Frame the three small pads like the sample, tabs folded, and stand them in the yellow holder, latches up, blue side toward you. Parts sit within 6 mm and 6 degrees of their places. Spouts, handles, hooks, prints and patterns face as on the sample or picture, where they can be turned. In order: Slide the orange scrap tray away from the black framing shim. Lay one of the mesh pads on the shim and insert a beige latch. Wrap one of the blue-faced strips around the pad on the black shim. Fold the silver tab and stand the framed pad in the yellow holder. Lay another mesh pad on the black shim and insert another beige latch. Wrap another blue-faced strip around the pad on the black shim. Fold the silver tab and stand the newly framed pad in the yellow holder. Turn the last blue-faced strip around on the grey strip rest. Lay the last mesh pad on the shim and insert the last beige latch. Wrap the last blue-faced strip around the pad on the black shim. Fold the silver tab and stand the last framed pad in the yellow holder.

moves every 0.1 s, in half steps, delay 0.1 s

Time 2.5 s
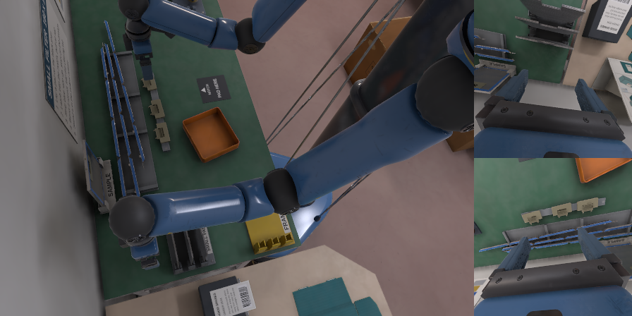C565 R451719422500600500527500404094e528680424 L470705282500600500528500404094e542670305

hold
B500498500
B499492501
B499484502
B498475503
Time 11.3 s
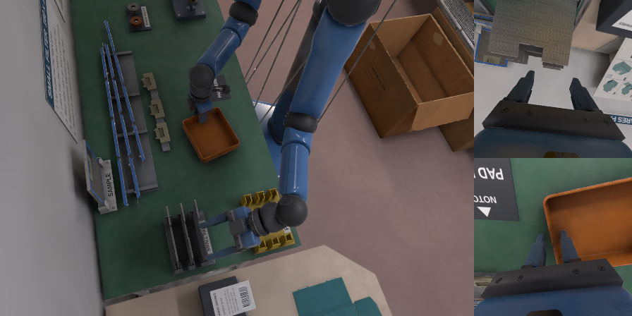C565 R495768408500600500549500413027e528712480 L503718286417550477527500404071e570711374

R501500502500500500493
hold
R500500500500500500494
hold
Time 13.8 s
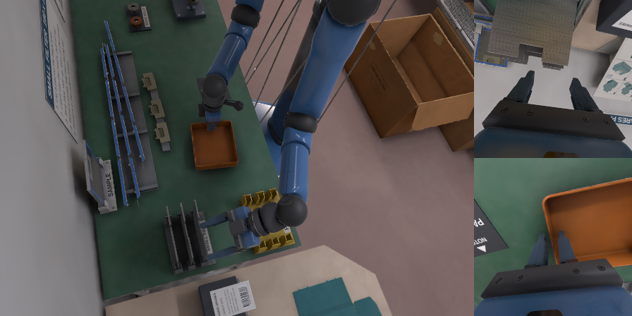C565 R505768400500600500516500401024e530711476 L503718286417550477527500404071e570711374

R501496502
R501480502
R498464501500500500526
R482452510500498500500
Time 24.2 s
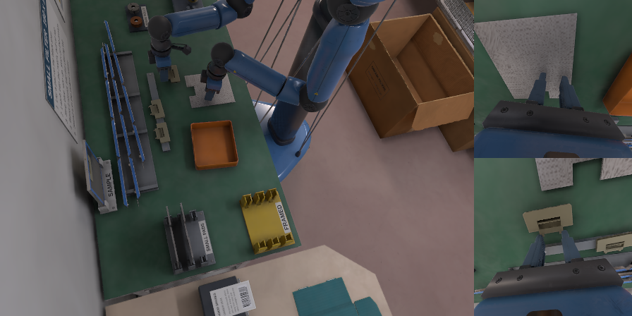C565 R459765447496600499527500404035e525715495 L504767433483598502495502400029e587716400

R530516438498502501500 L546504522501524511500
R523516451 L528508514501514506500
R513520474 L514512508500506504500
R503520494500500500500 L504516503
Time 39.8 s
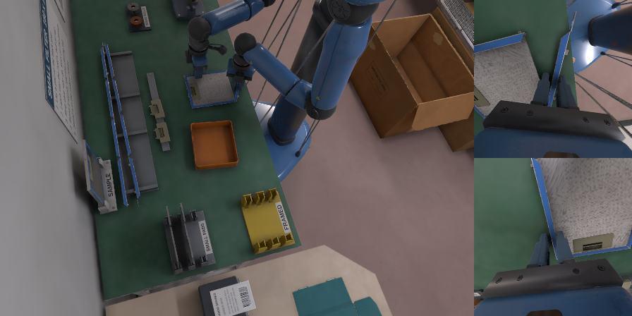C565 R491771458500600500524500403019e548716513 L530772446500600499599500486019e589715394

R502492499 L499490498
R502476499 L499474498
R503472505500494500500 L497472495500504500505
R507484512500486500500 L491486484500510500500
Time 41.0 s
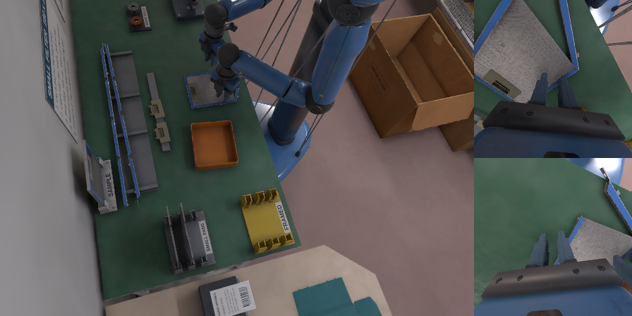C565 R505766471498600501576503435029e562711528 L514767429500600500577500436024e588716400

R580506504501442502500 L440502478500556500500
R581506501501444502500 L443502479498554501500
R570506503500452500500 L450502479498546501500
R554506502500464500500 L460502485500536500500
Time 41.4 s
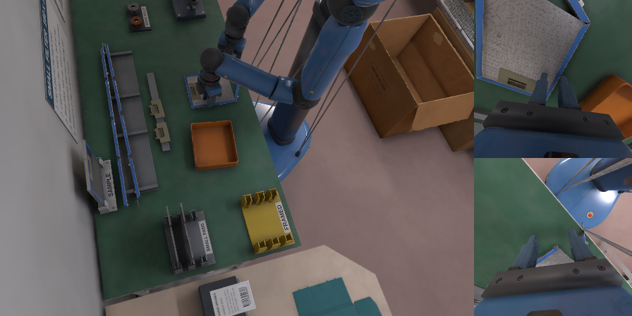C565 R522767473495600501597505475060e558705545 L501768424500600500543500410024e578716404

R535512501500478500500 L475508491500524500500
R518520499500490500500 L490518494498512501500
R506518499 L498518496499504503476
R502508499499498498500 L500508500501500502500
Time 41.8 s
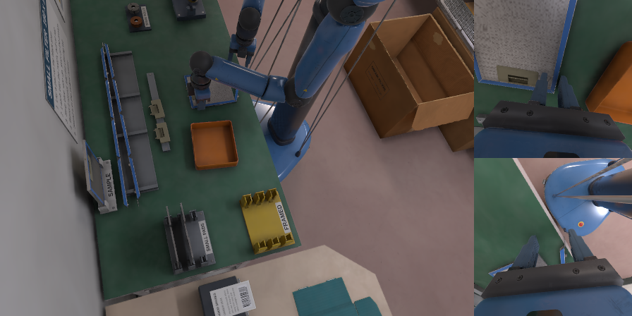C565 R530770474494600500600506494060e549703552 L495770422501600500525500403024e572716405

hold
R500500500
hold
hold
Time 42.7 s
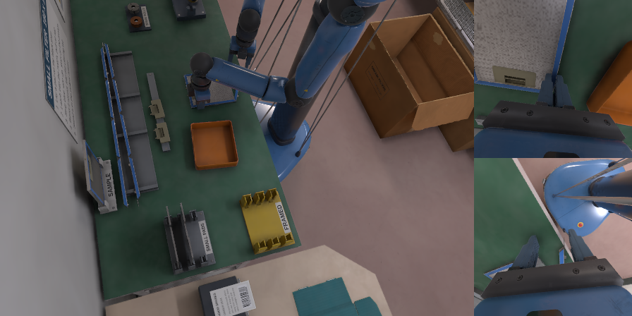C565 R530771473493600500600507496060e549703551 L495770422500600500525500403009e573716405

R458494502500472516500 L500502504495498498500
R456494499499468514500 L500502504
R454496495500468512500 L500502504495500498500
R457496492501466506500
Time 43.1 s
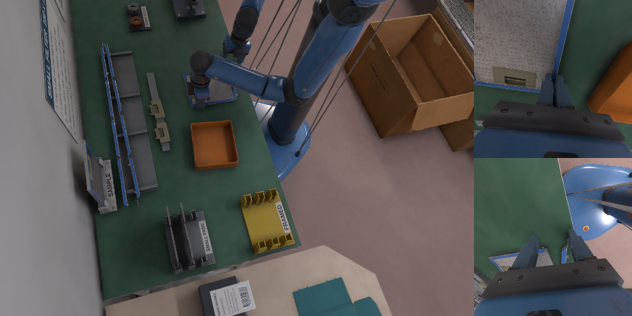C565 R521770473484599497597517516060e554703551 L494770423500600498525498403009e572716406

R462498489501466502500 L501504502496500497500
R468500488500470500500 L501504502
R474500489500472500500
R481500486498466501500
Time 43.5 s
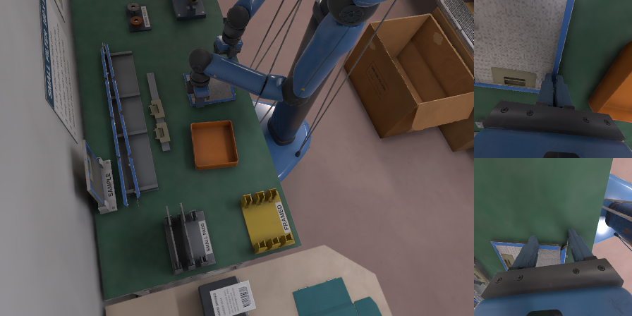C565 R513770471483598493590519540060e562705544 L494770423501600496525495403009e571716406

R487500484498458501500
R491500480500450500500
R494500476498444501500
R494498472496440502500
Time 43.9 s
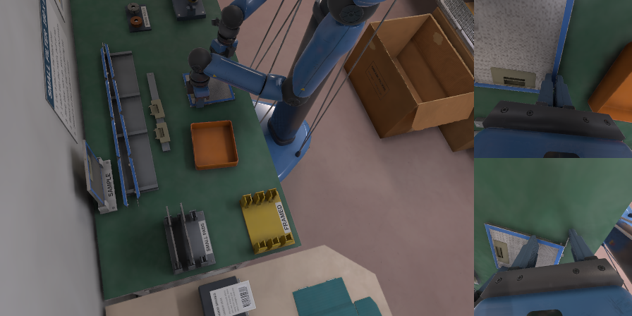C565 R510770469487599489573517566062e565706540 L494770423501600495526495404009e570716406

R494498469496440502500 L506504506
R496498468495442503500
R501498465493442504500 L507504512
R506498465493442504500 L508504514
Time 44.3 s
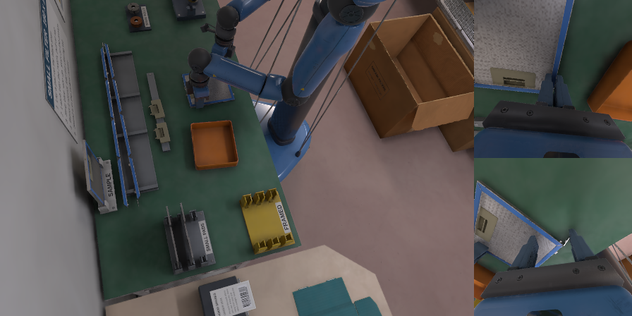C565 R511770465494599486537515591062e564708536 L493770422501600494526494404009e570716406

R510498467494442501500 L507504517
R510498469494446501500 L507504517
R511498466492452502500 L507504517
R511498471494464501500 L505504518
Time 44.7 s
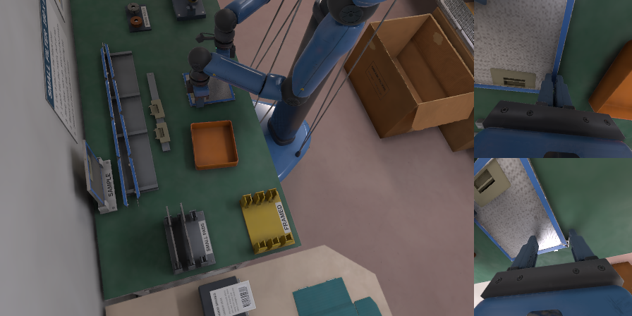C565 R513770461501599484496516599062e561709533 L494770423501600494524493403009e570716406

R506498474493476499500 L506504519
R501496477491488500500
hold
R494494485490502503500 L505504509
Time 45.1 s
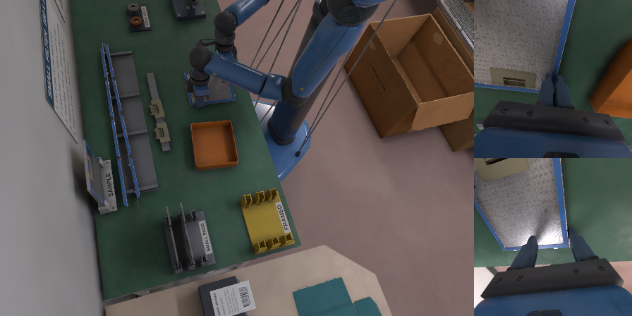C565 R516770459505599486477514596063e559710532 L494770423501600492523492403009e570716406

R490490494490508503500 L504504503
R486486508489514501500 L504504500
R486486521492518502500
R488490525496516502500 L503502501500498500500
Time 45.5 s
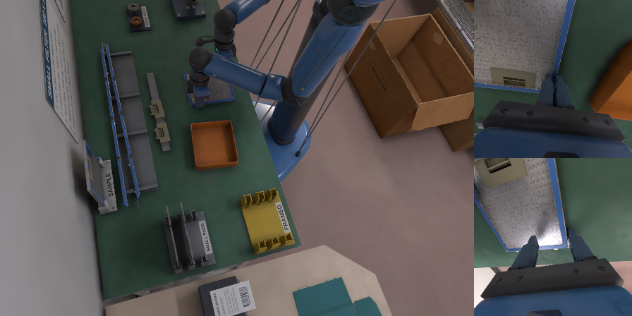C565 R514769460504598483482518597060e562710533 L494770423501600495524495403009e570716406

R493494520498512501500
R497496511
hold
hold
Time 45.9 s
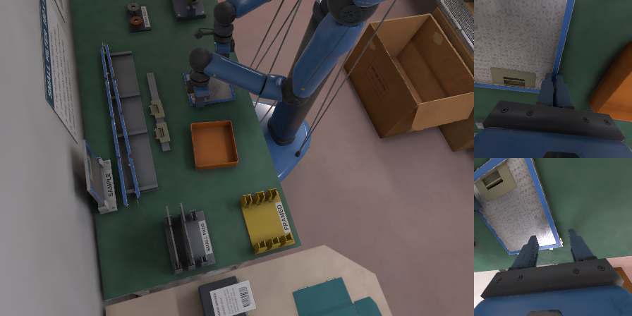C565 R512767464501598481491519598060e567708533 L494770423501600495525495403009e570716406

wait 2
R499502503506496499474
R499504503512492500500
R502506504517486502500
R503506505522482502500
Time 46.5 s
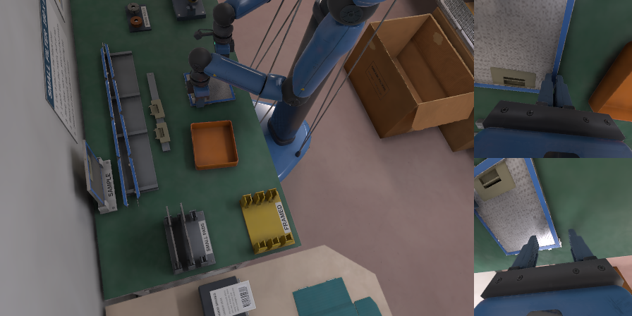C565 R512767465502599485488515598060e565709533 L494770423501600495525495403009e570716406

R502506504520484503500
R501506502515490503500
R501510502
R501512502502498499500
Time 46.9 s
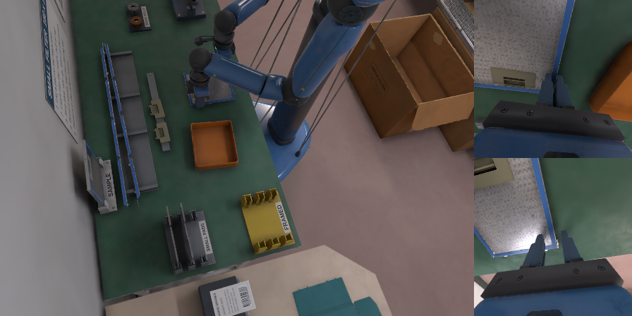C565 R513769466500600499477501597034e558711532 L494770423502600495525495403009e570716406

R500508500
R500502500
hold
R500500500500500500466
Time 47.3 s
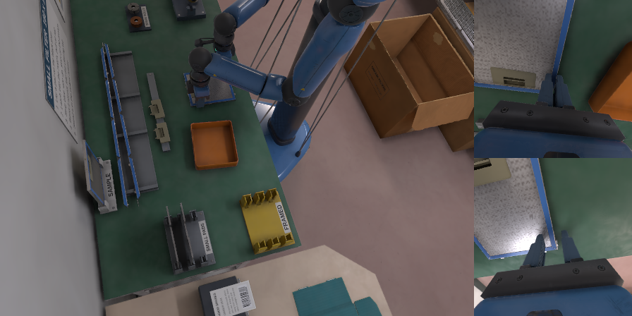C565 R513770466501600500476500597034e558711531 L494770423501600495525495403009e571716406

hold
hold
hold
hold
hold
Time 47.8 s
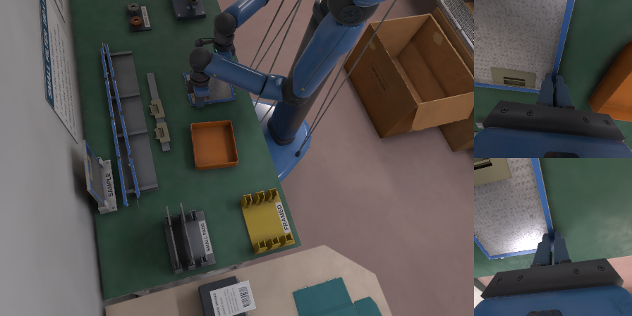C565 R513770466501600500476500597010e558711531 L494770423501600495525495403009e570716406

hold
hold
R498500501500502500514
hold
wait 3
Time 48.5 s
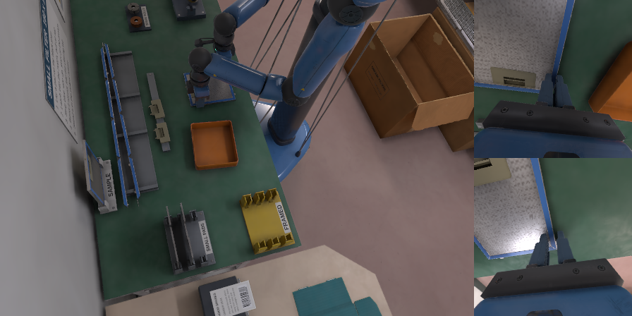C565 R513771466501600500476500597024e558711531 L494770423501600495525495403009e570716406

hold
R500494500
R500480500
R496472509
R488472525
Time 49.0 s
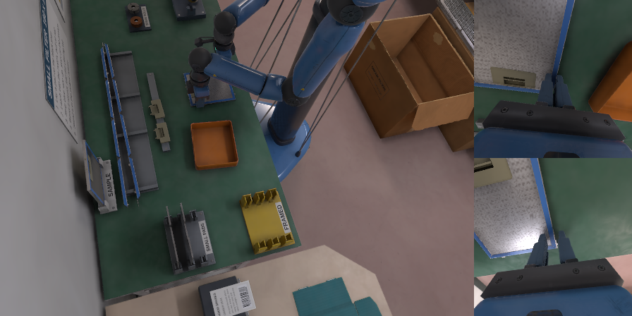C565 R513769466501600500476500597024e558711531 L494770423501600495525495403009e570716406

R480472529500508500526 L501492497
R468476517500524500500 L502474495
R462484498502538499500 L504456475501500506500
R460492476503548501500 L510450442500500513500
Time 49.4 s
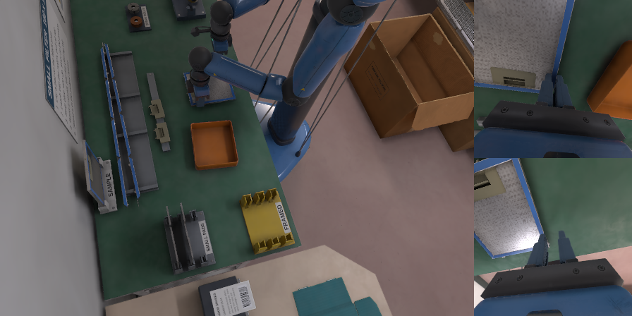C565 R508763471501600499484501599024e562711529 L494768423501600495525495403009e571716406

R462496464503552501500 L514448417501500518500
R465498460500552500500 L516448405502502520500
R463500461500552500500 L516448400500502521500
R464500463500552500500 L518448399498500522500
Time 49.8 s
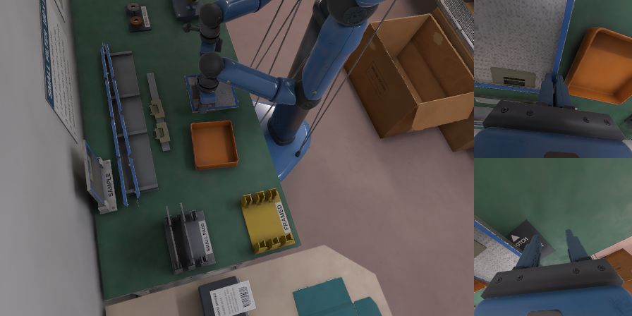C565 R499762464501600500523500597050e555714520 L497756406489599497524499403009e581716404

R464500463500552500500 L518448399498500522500
R464500463500552500500 L518448399499500523500
R463500461501552502500 L519450398497500524500
R463498461501552502500 L524450398496500525500
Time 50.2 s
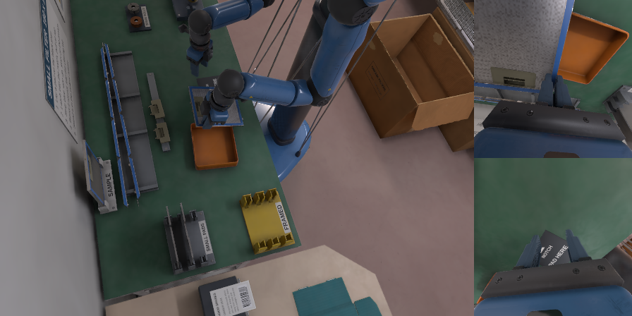C565 R491762456501600500559499581050e546716512 L501745384472596497524504403009e589716408

R464498463500552500500 L526450397497500527500
R462500464500554500500 L527450399495500528500
R462500464500554500500 L528450398493500529500
R463500461498552501500 L531452399494498531500
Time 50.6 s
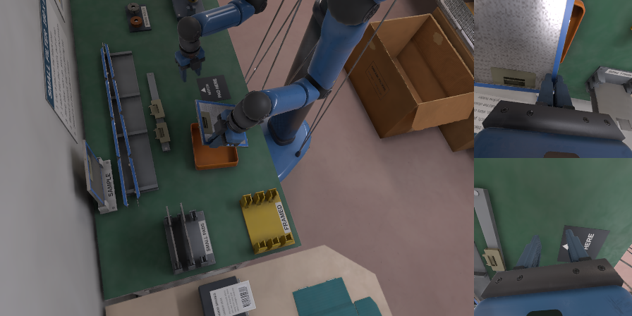C565 R483762447501600500586499551050e538716503 L507734362453588495522506403009e588715414

R463498461498552501500 L538454399493496533500
R464498463500552500500 L543456399490496535500
R464498463500552500500 L548460401489496538500
R464500463500552500500 L551464401488496541500
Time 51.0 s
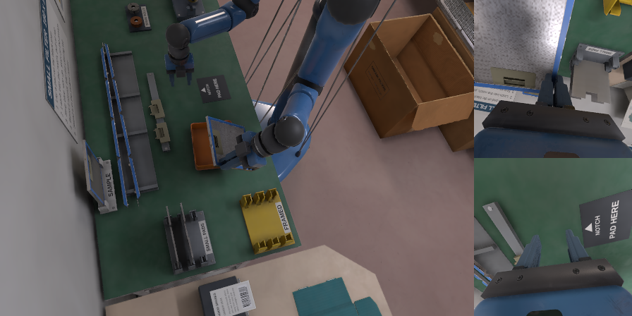C565 R475762439501600500599499512050e530715495 L515723340432573489522506403009e581716413

R464500463500552500500 L556468403486494542500
R463498461501552502500 L559474404485492543500
R463498461501552502500 L562480405486492544500
R464498463500552500500 L567488406486494544500
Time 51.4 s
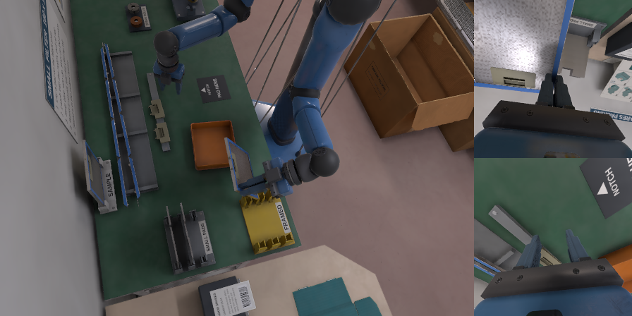C565 R466762430500600500596500472050e522713487 L527716318414546480524503403009e578716405

R464498463498552501500 L566494412485492543500
R463498461498554501500 L563500420485492540500
R464500463500554500500 L552504437489494534500
R462500464500552500500 L536504457491496525500
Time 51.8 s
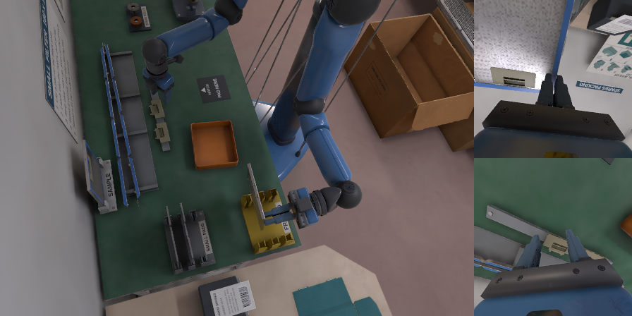C565 R458762422500600500577500437050e514709479 L542715298405513472528500404009e580716393

R463500466500550500500 L520504478496496514500
R465498465500550500500 L507502492
R470498471498544501500 L500500500500500500500
R480498479498530501500
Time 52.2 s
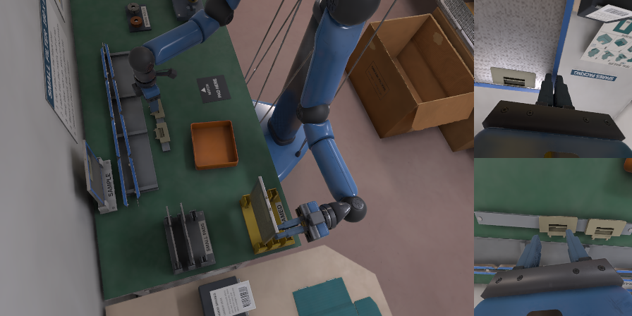C565 R450762413501600500547500412050e506702471 L547716292405500469531500405009e582715387

R488498486500518500500
hold
hold
R501500502
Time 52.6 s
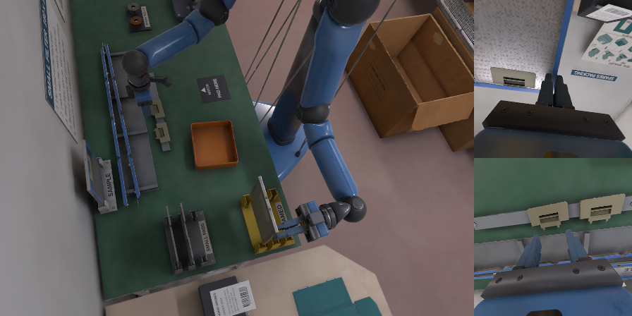C565 R447761410500600500532500405050e503699467 L547716292405500469531500405009e582715387

hold
hold
hold
L501508502501498502500
L500518504499496503500
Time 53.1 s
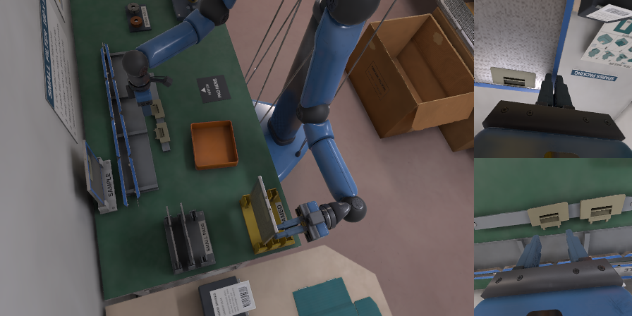C565 R447761410500600500532500405050e503699467 L547716292405500469531500405009e582715387

L499526503
L500530500
L502536499
R500500500 L502542499
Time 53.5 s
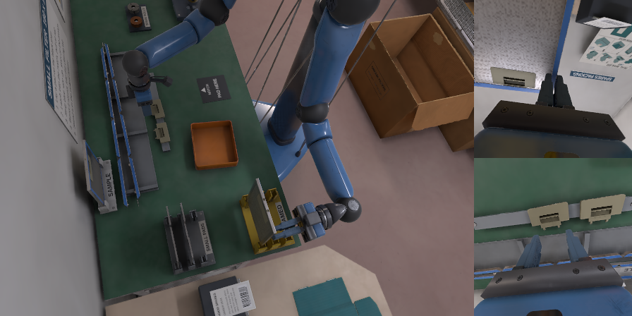C565 R447761410500600500532500405050e503699467 L547722293405498468532500405009e582715388

L500542500
L501536502
L501528502
L500520500
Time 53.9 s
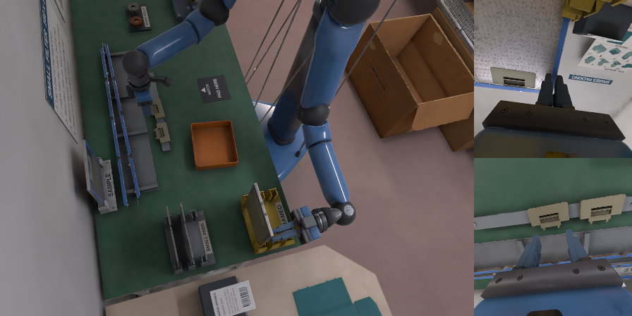C565 R447762410500600500532500405050e503699467 L547731293405499468532500405009e582715387

L500510500
hold
hold
L500500500499500498515
hold
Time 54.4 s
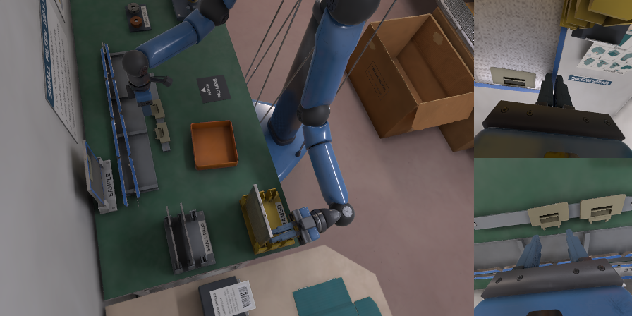C565 R447761410500600500532500405050e503699467 L547733293405499468532500405009e582715386

hold
hold
L508500502
L519500506
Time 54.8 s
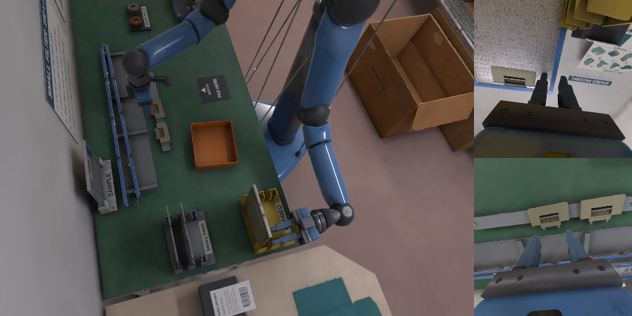C565 R447762410500600500532500405050e503699467 L547733293405499468532500405024e582715386

L520490507502502499540
L515476506505504493540
L506454506508506486532
L497432506511508478500
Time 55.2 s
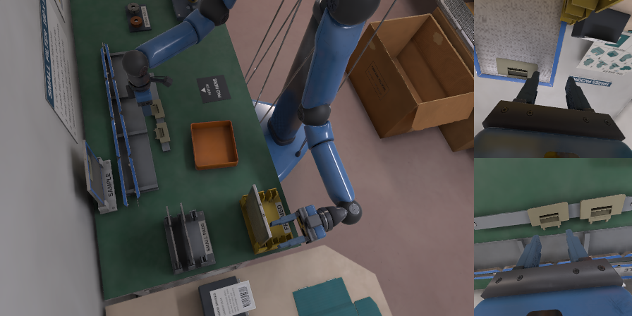C565 R447761410500600500532500405050e503699467 L551730294405504470530501405060e583715387

L476422502512510473500
L447426495513508470500
L424440487510504472500
L410456481507502476500
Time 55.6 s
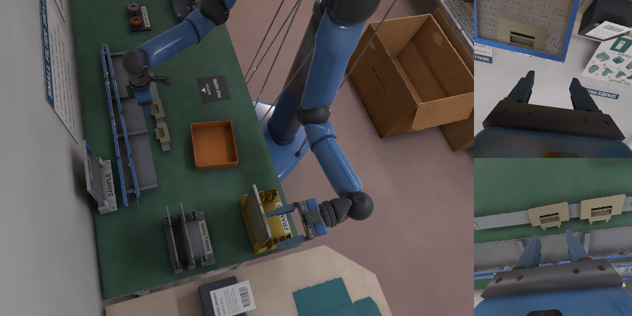C565 R447761410500600500532500405050e503699467 L543714293407527476526504403070e582714385

L400472480506500478500
L397482479505500479500
L397492479502500483500
L396504477500498484500
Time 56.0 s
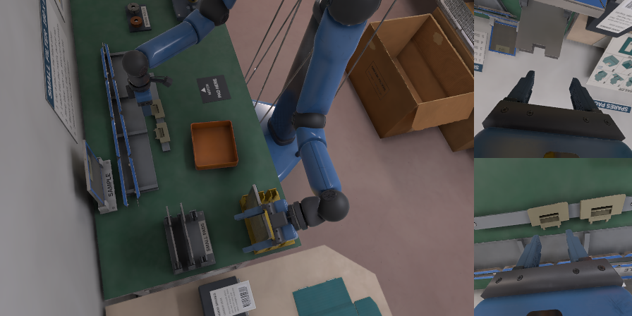C565 R447762410500600500532500405050e503699467 L521708289412543478526504403070e577712377

L399518478500498487500
L404534479498500492500
L421542484498500496500
L447540490
